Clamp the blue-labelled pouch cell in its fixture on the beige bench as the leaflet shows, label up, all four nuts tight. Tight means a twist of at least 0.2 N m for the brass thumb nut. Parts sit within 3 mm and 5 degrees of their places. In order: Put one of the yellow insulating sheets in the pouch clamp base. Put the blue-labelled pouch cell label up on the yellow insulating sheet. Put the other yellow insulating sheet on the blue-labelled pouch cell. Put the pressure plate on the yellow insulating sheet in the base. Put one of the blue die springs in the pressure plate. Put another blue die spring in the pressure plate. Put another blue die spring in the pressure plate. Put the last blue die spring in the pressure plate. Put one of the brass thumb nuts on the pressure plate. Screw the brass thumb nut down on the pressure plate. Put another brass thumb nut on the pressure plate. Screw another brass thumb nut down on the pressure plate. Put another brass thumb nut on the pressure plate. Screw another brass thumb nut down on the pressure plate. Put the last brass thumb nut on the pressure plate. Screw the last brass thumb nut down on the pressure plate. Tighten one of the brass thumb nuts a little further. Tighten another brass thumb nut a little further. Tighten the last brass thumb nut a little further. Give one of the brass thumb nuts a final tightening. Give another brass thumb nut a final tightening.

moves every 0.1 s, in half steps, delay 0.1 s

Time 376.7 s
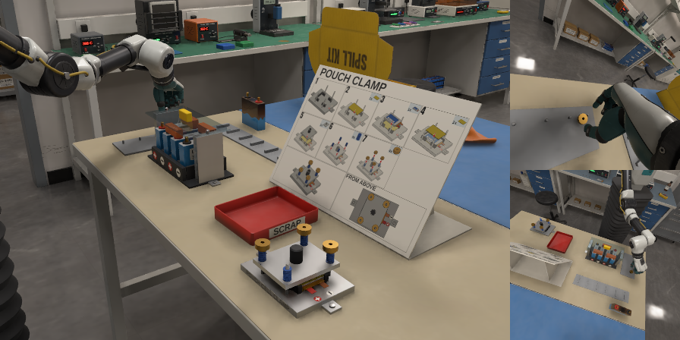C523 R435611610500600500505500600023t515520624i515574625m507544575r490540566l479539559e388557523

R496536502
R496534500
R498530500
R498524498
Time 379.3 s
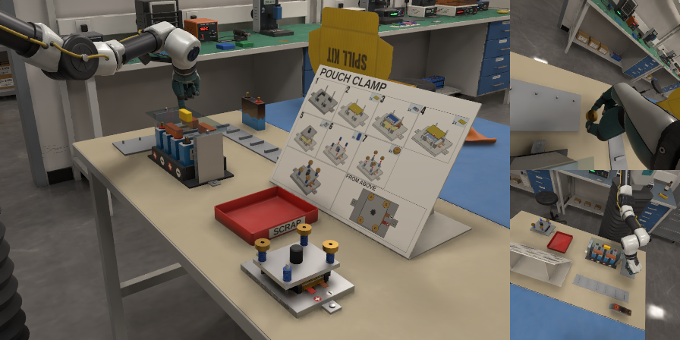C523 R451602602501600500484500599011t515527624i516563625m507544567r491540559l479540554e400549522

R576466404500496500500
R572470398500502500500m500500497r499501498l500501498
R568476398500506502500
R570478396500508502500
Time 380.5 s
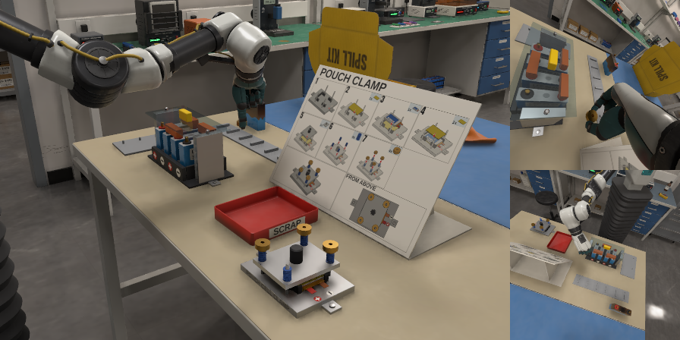C523 R494592535499600501498499600012t515527624i516563625m507545563r490542556l478541551e429547469

R505512413498512498500
R495512436498508498500
R491508465500504500500
R493502487t502508498
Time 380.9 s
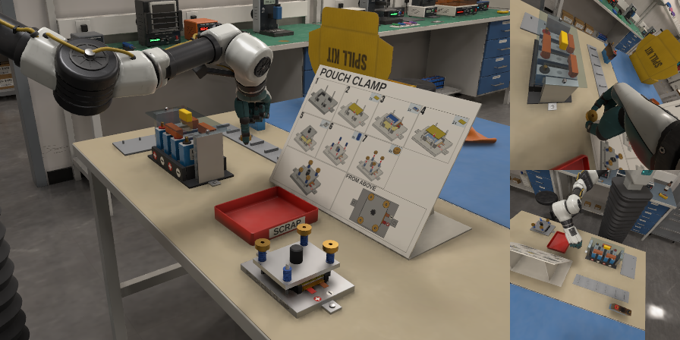C523 R494595520500600500505500600012t515527624i516563625m507545563r490542556l478541551e429543451

hold
hold
hold
R496496498 B500499497
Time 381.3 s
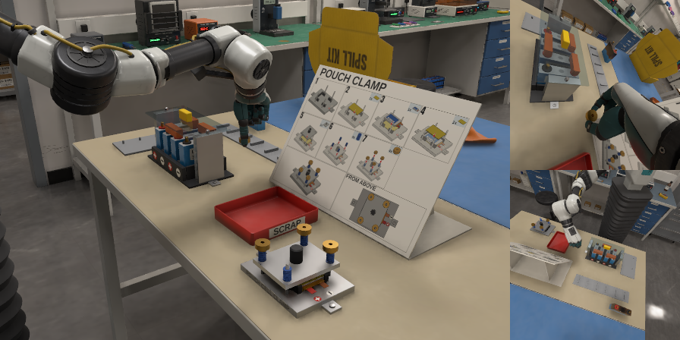C523 R494595520500600500505500600012t516527624i516563625m507545563r490542556l478541551e429543451

B501496487
R498496498 B502491473
B503487459
B504483447
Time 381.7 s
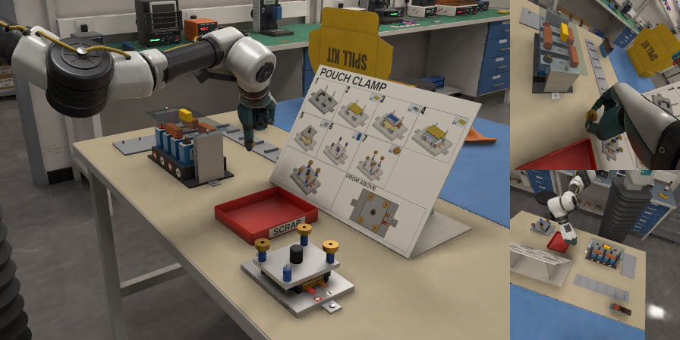C523 R499595506500600500512500599012t516527624i516563625m507545563r490542556l478541551e430543442

B505480437
B505478431
B505477428
B505476428
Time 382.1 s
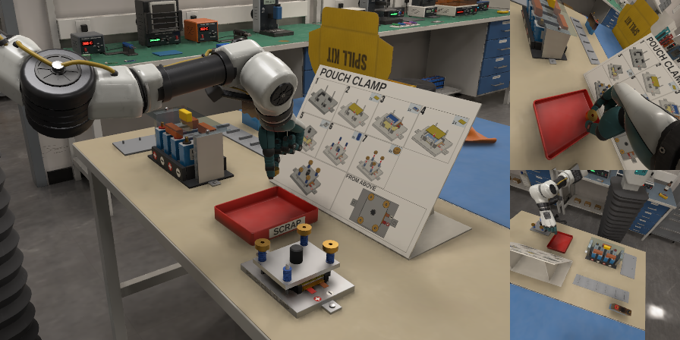C523 R510596465500600500532500595012t516527624i516563625m507545563r490542556l478541551e428543417

B504477429
B504479435
B504482444
B503486456
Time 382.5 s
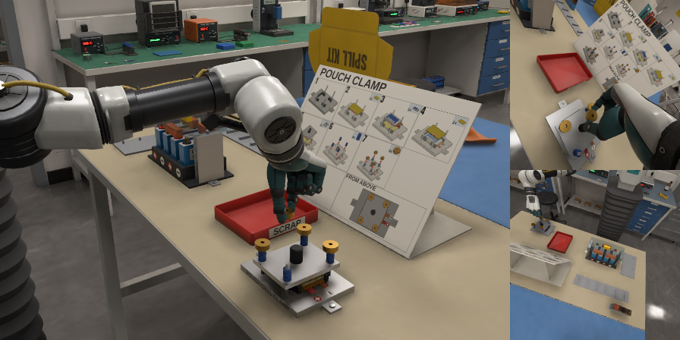C523 R511595428500600500548500588012t516527624i516563625m507545563r490542556l478541551e423543397

B502490468
B501494482
hold
hold
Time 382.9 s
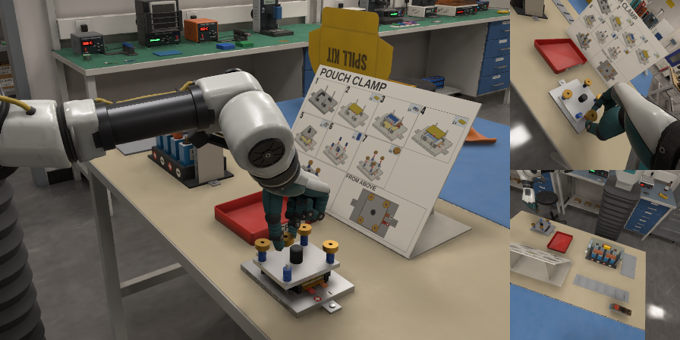C523 R509595411500600500555500583012t516527624i516563625m507545563r490542556l478541551e418542385

hold
hold
hold
hold
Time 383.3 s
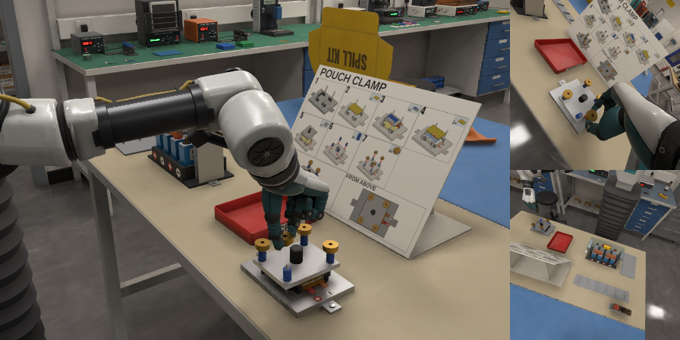C523 R509595412500600500555500583012t516527624i516563625m507545563r490542556l478541551e418543386

hold
hold
R499512510
R501530518500498500500
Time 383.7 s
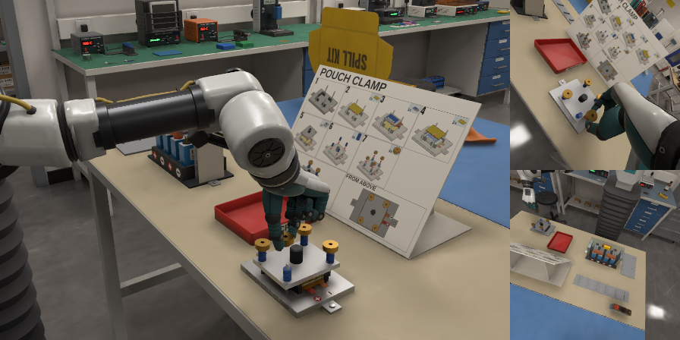C523 R510596412500600500555500583012t516527624i516563625m507545563r490542556l478541551e419543386

R502536520
R501530516498498500500
R499516508498498498500
Rt500507499
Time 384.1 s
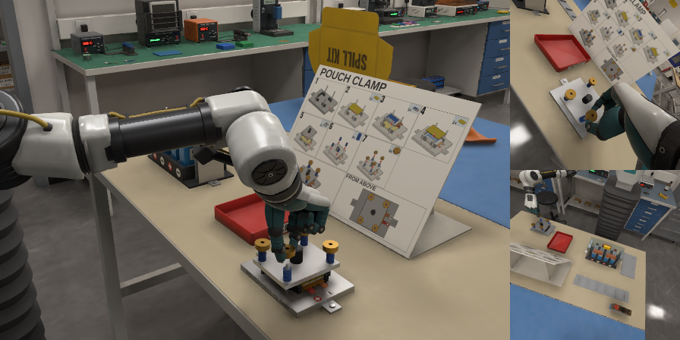C523 R510603415500600500554500584012t516527624i516563625m507545563r490542556l478541551e420548392

hold
hold
hold
R498496502
R498498502
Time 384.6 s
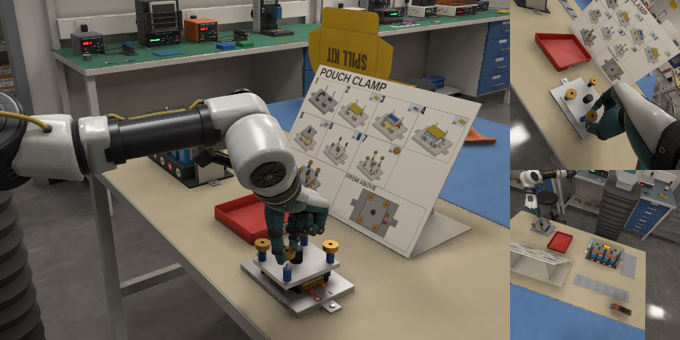C523 R510603415500600500554500584012t516527624i516563625m507545563r490542556l478541551e420548392

R500500500
R500502500
R498504502
R496506502
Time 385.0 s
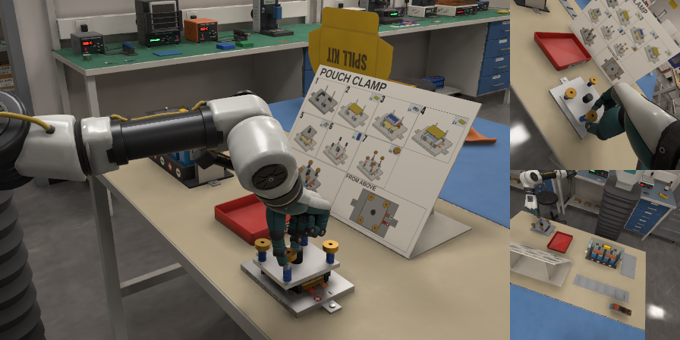C523 R511604415500600500554500584012t515527624i516563625m507545563r490542556l478541551e420548393

R496508500
R496508500
R496506502
R498504502
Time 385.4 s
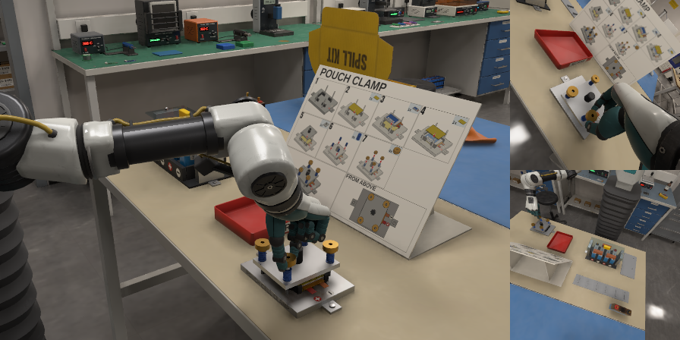C523 R511607415500600500554500584012t515527624i516563625m507545563r490542556l478541551e420550394

hold
R496496502
hold
hold
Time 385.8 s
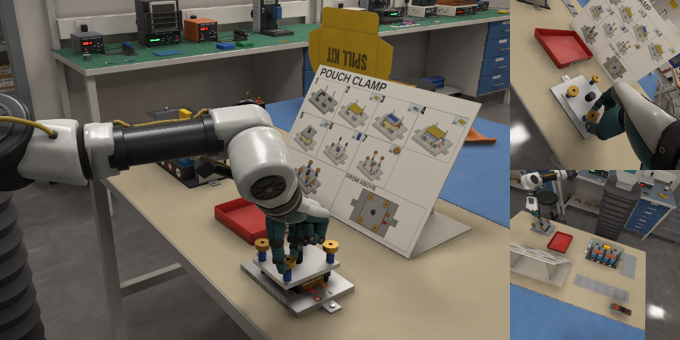C523 R511607415500600500554500584012t515527624i516563625m507545563r490542556l478541551e420550394

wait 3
Rt501510498i501491498
Rt500501499i500499499m500500502r500500501l500500501
Rt500495500i500505500r500499502l500499502
Rt497496500i503505500m500500503r500499503
R498496500t491499500i509502500m500500503l501499502
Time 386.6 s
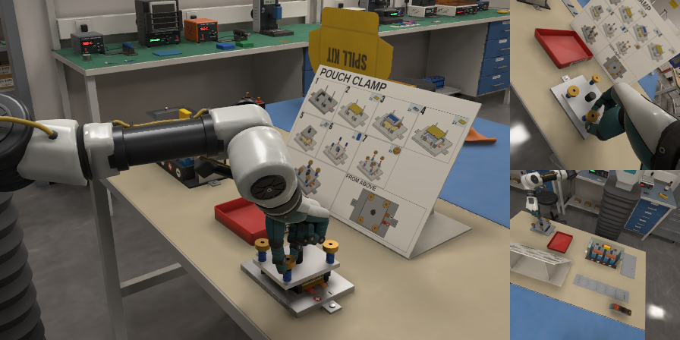C523 R511607415500600500554500584016t515524624i516565625m507545565r490542557l478541552e420550394

Rt486504500i514496500r500500502l501500502
Rt486507500i514493500m500500502
Rt492508500i507492500r500500502
Rt500509500i499491499l500500501
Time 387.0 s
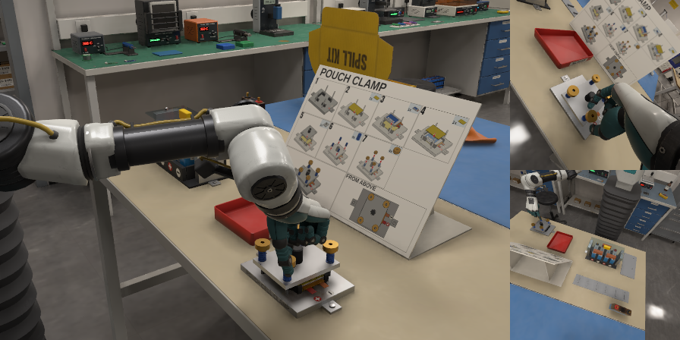C523 R511607415500600500554500584011t500527625i531562625m507545568r490542560l479540554e420550394

Rt507510500i494490498m500500501
Rt508510499i493490497
R498496502500500502500t508505500i495493498
Rt508504500m500500501
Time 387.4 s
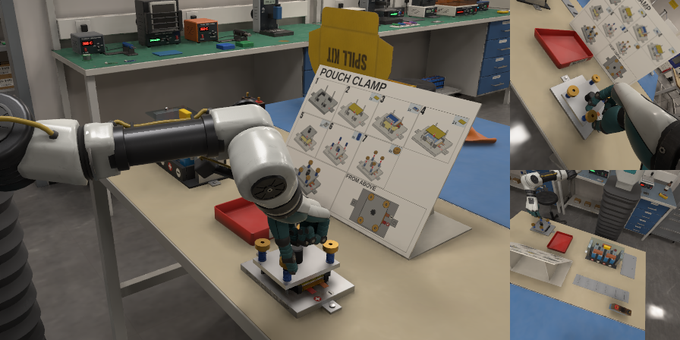C523 R511607415500600500554500584002t502534624i529557625m507545569r490541561l479540555e421550395

Rt510504499i495494497r500500501l500500501
R496496500t510505499i493494497
Rt511505498i492494497
Rt512506498i493493497
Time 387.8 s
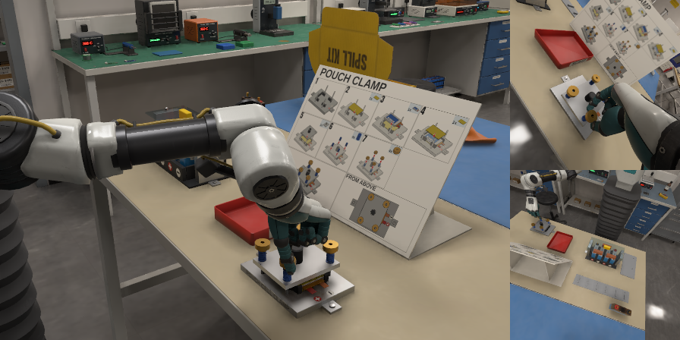C523 R511607415499600500554500584007t505530625i524560626m507545569r490541562l478540556e421550395

Rt511508498i494492497l501500500
Rt510509497
hold
Rt504498500i499502500
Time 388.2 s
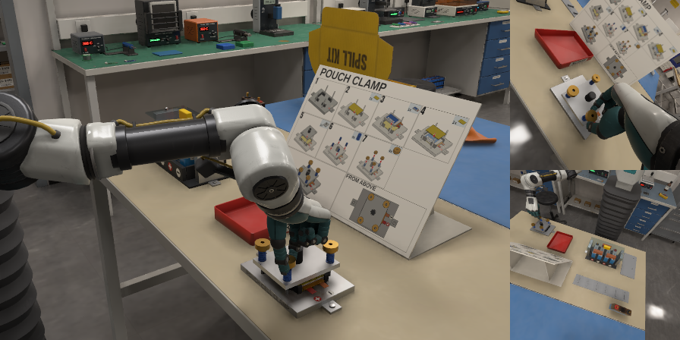C523 R511607415499600500554500584012t514527625i516562626m507545569r490541562l479540556e421550395

Rt503495500i499505500
Rt500496500
Rt493498500i505503500
Rt486502500i512498500
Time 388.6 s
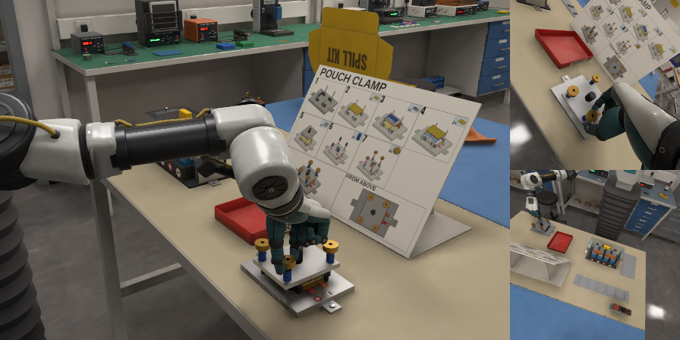C523 R511607415499600500554500584017t517523625i515566626m507545569r490541562l479540556e421550395

Rt484506500i516494500
Rt488508500i511492500
Rt496509500i503492499
Rt504511499i496490498
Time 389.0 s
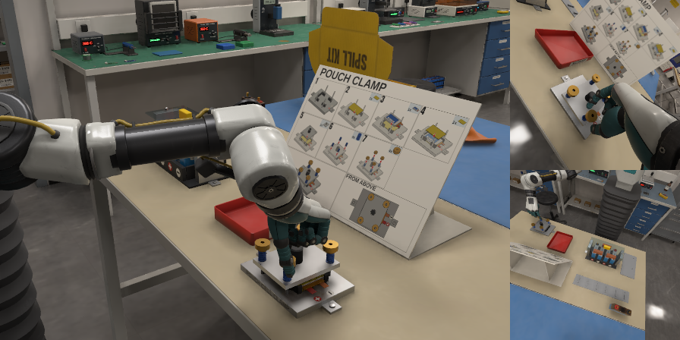C523 R511607415499600500554500584009t499528625i532560626m507545569r490541562l479540556e421550395

Rt509511499i494489497
Rt509506500i495492498
Ri495494498
Rt509504499i494494497
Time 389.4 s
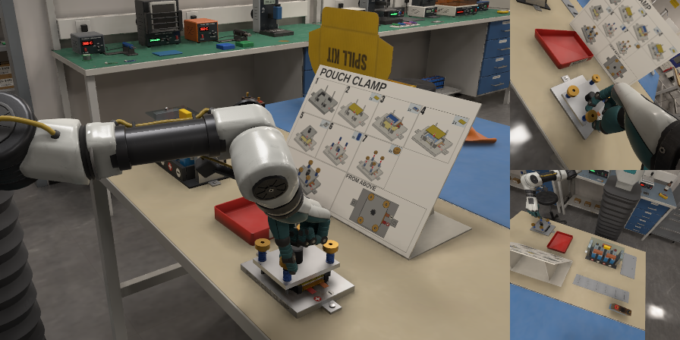C523 R511607415499600500554500584002t502534625i529557626m507545569r490541562l479540556e421550395

Rt510504499i494494497
Rt511505498i493494497
Rt511506498i493494497
Rt511507498i493493497
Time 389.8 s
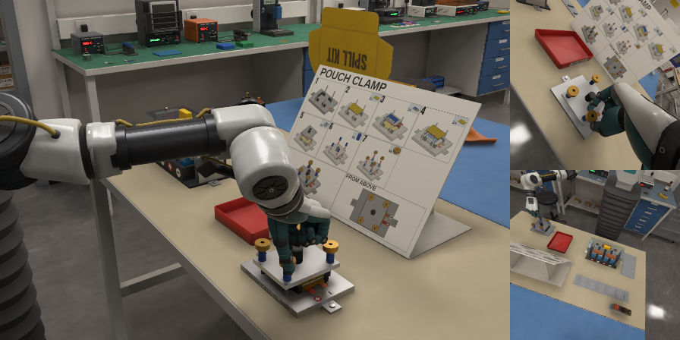C523 R511607415499600500554500584007t506530625i525560626m507545569r490541562l479540556e421550395

Rt510509498i494492497
Rt509510497i497491497
Rt505499500i498501500
Rt503496499i499504500
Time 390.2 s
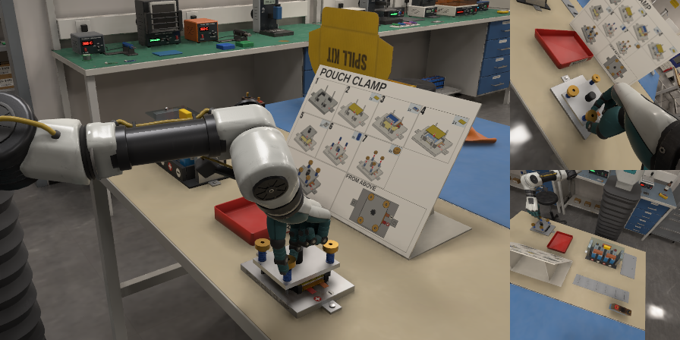C523 R511607415499600500554500584012t515527625i516562625m507545569r490541562l479540556e421550395

Rt501495500i499505500
Rt496497500i503503500
Rt489500500i510500500
Rt484505500i515495500
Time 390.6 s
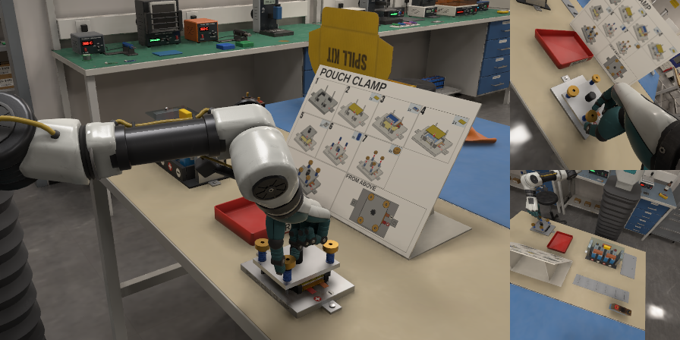C523 R511607415499600500554500584018t515522625i517567626m507545569r490541562l479540556e421550395

Rt485508500i514493500
Rt493509499i507492499
Rt502510499i499491498
Rt508511499i494489497
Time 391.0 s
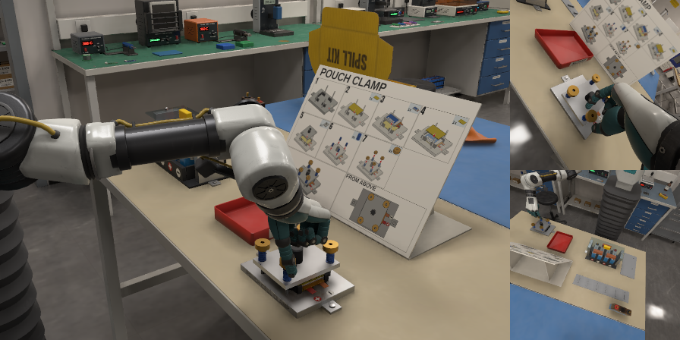C523 R511607415499600500554500584006t499531624i532559625m507545569r490541562l479540556e421550395

Rt509506500i494492498
hold
Rt508504500i494494498
Rt509504499i494494497
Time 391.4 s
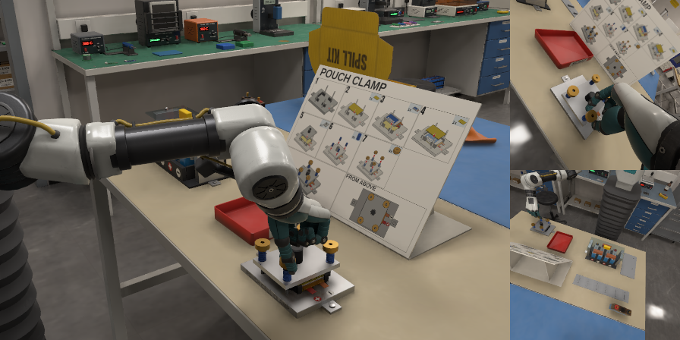C523 R511607415499600500554500584003t503533625i529557625m507545569r490541562l479540556e421550395

Rt510505498i493494497
Rt511506498i493494497
Rt511507498i493493497
Rt511508498i494492497
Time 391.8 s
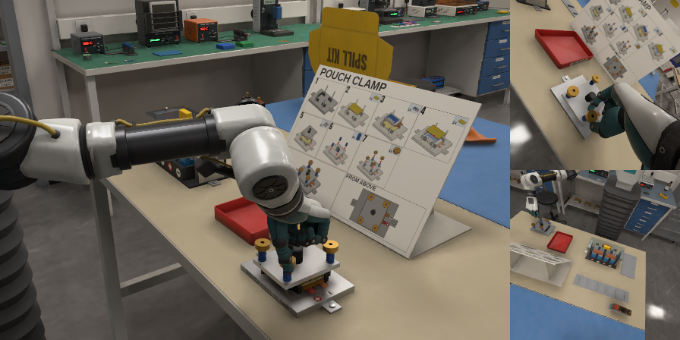C523 R511607415499600500554500584009t508529625i522561626m507545569r490541562l479540556e421550395

Rt510509497
Rt505500500i497501500
Rt503498500i498503500
R496496502t502495500i499505500
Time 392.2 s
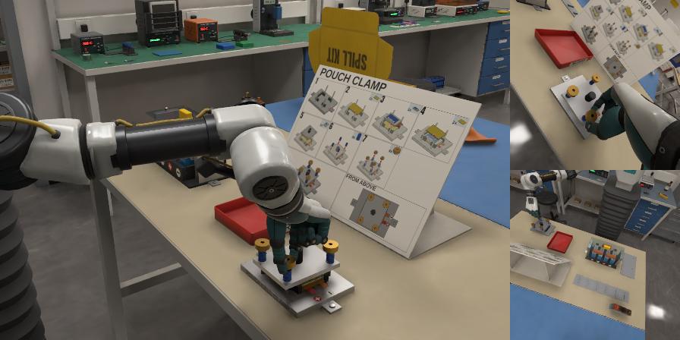C523 R511607415499600500554500584013t516526625i516563626m507545569r490541562l479540556e421550395

Rt499496500i501504500
Rt492498500i507502500
Rt485503500i513497500
Rt484508500i515493500
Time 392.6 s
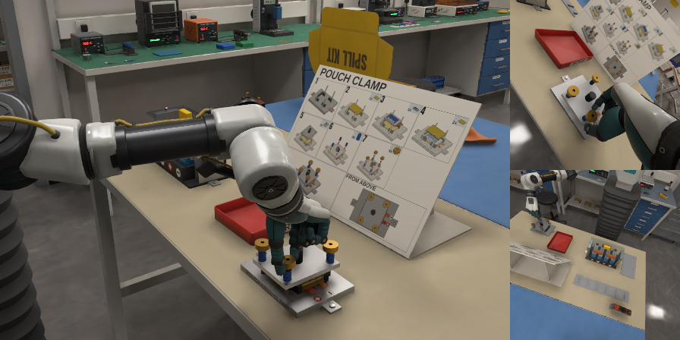C523 R511607415499600500554500584019t512522625i520567626m507545569r490541562l479540556e421550395

Rt490509500i510492500
Rt499509500i502491499
Rt505510499i495490498
Rt508510499i493489497
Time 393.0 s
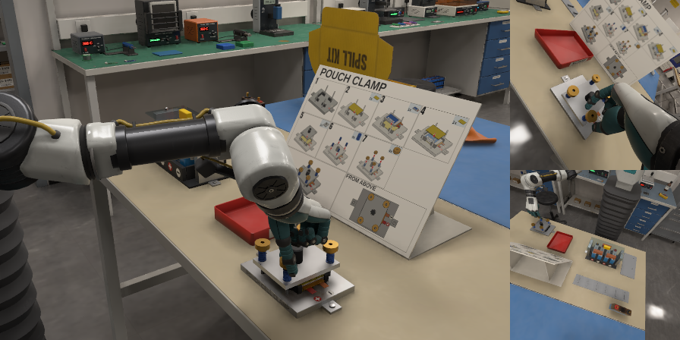C523 R511607415499600500554500584004t501532625i531557625m507545569r490541562l479540556e421550395

Rt508506500i495493498
Rt509505500i495494498
Rt509504499i494494497
Rt510505498i493494497
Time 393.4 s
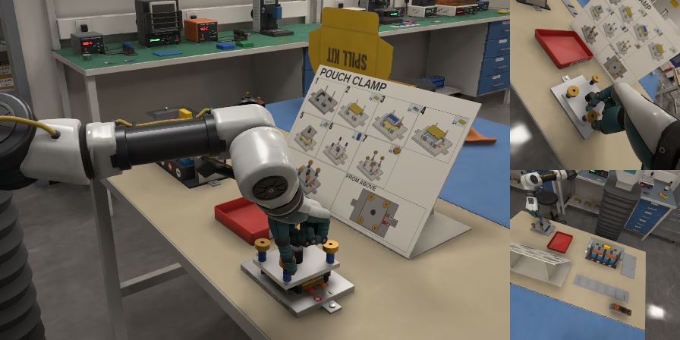C523 R511607415499600500554500584004t503532625i528557626m507545569r490541562l479540556e421550395

Rt510506498i493494497
Rt511507498i493493497
Rt511508498i494493497
Rt510509497i496492497
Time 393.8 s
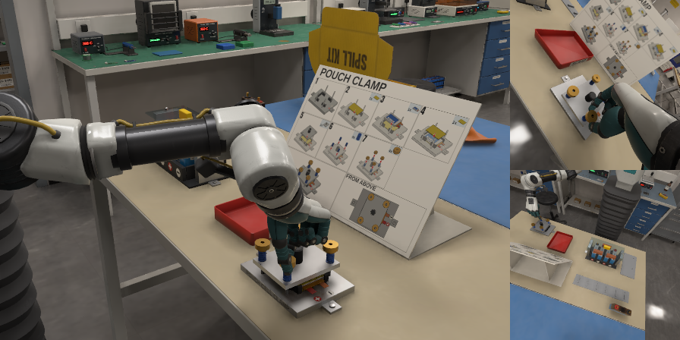C523 R511607415499600500554500584010t510528625i520561626m507545569r490541562l479540556e421550395

Rt508510497
Rt503499500i498502500
Rt502496500i498505500
Rt501496500i499505500
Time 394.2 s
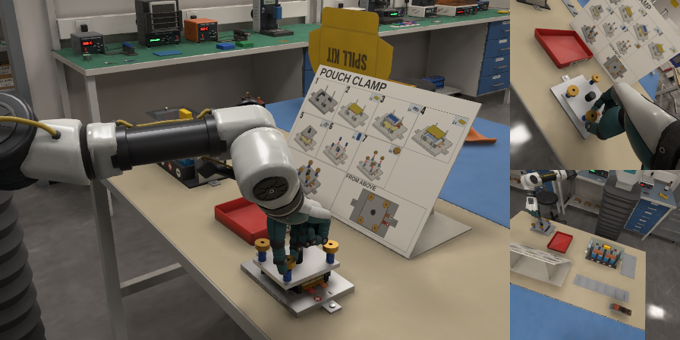C523 R511608415499600500554500584012t516526625i516562626m507545569r490541562l479540556e421550395

Rt495497500i504503500
Rt488501500i511499500
Rt483506500i515494500
Rt486508500i513493500
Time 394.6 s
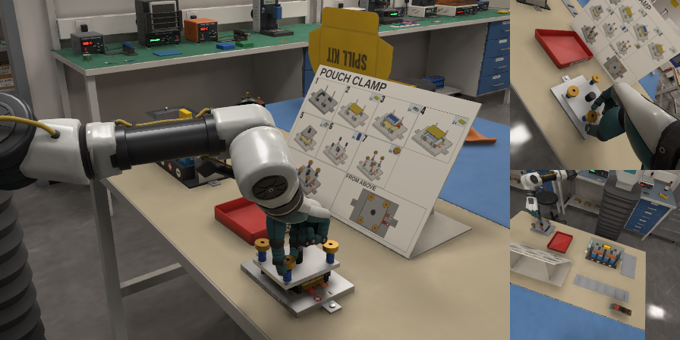C523 R511607415499600500554500584017t508523625i523566626m507545569r490541562l479540556e421550395

Rt495509499i506492499
Rt504510499i498491498
Rt509511499i494489497
Rt509506500i494492498
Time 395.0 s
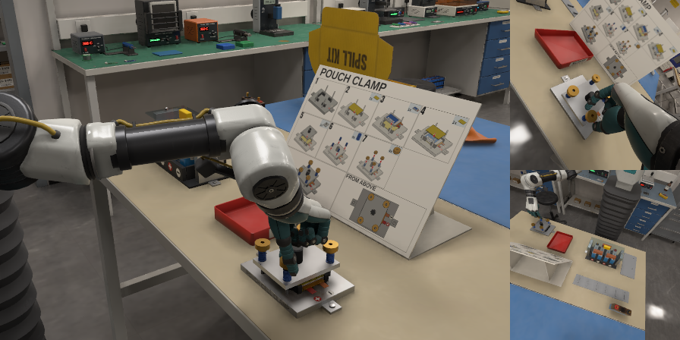C523 R511607415499600500554500584002t501534624i530557625m507545569r490541562l479540556e421550395

Rt508504500
Rt509504500i494494498
Rt510505499i494494497
Rt511505498i493494497
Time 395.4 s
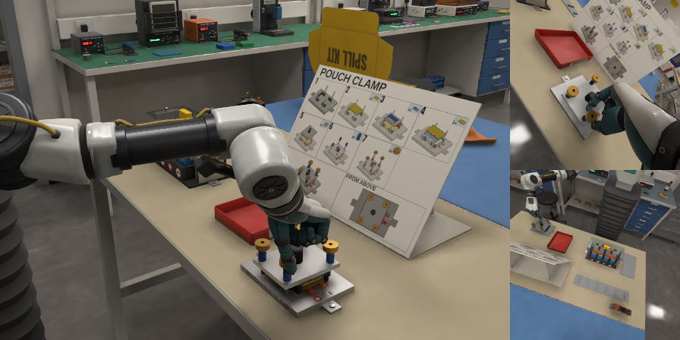C523 R511607415499600500554500584004t503532625i528557626m507545569r490541562l479540556e421550395

Rt511506498i493494497
Rt511507498i493493497
Rt510509498i494492497
Rt509510497
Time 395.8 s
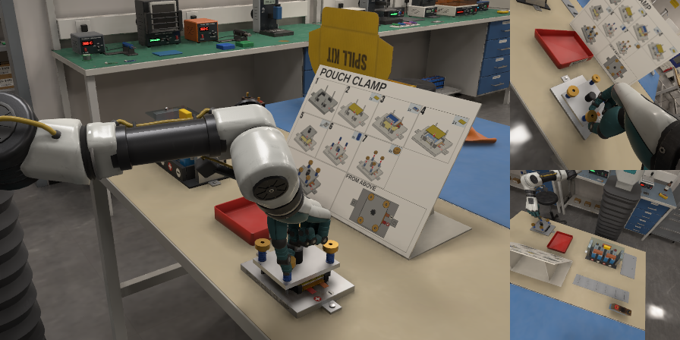C523 R511607415499600500554500584011t511527625i519561626m507545569r490541562l479540556e421550395

Rt505500500i498501500
Rt503497499i499504500
Rt502496500i499505500
Rt498497500i502504500
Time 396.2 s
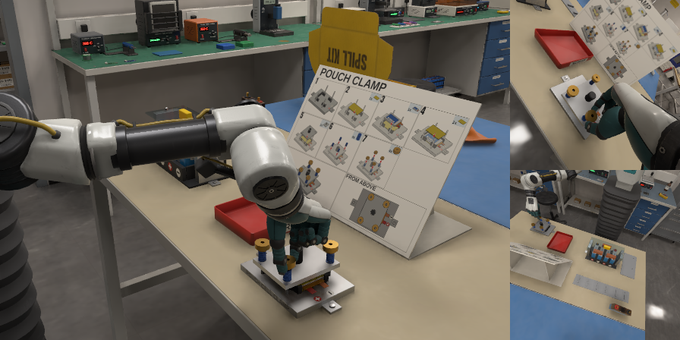C523 R511607415499600500554500584015t516525625i515564626m507545569r490541562l479540556e421550395

Rt490499500i508501500
Rt485504500i514496500
Rt484508500i514493500
Rt491509500i508492500
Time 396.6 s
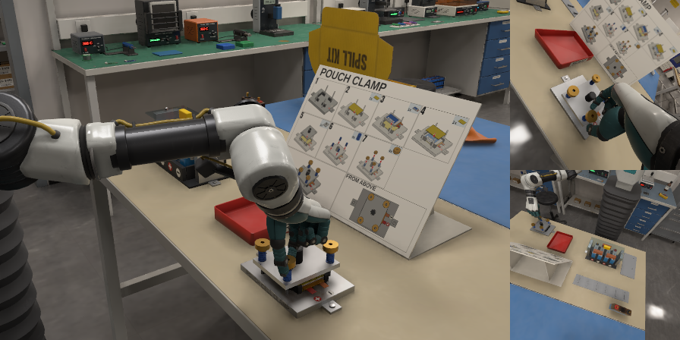C523 R511607415499600500554500584015t505524625i526565626m507545569r490541562l479540556e421550395

Rt500509500i500491499
Rt507510499i495490497
Rt509510499i494490497
Rt509505500i495493498
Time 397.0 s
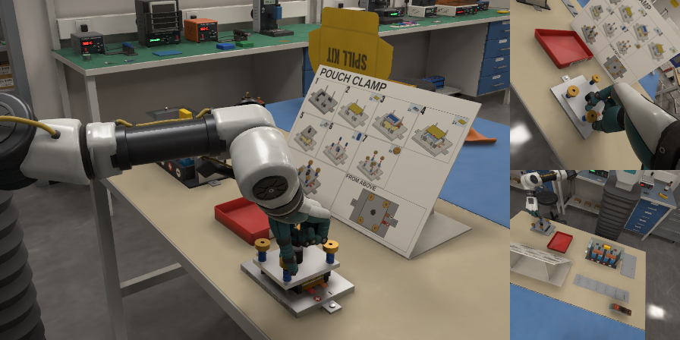C523 R511607415499600500554500584002t501534625i530556625m507545569r490541562l479540556e421550395

Rt509504500i495494498
Rt509504499i494494497
Rt510505498i493494497
Rt511506498i493494497
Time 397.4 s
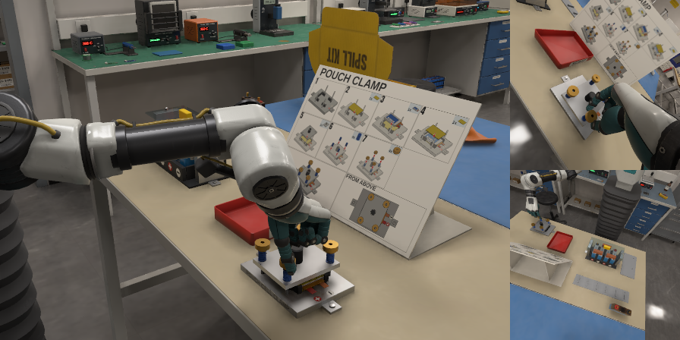C523 R511607415499600500554500584006t504531625i526559626m507545569r490541562l479540556e421550395

Rt511507498i493493497
Rt511508498i494492497
Rt510509497
hold
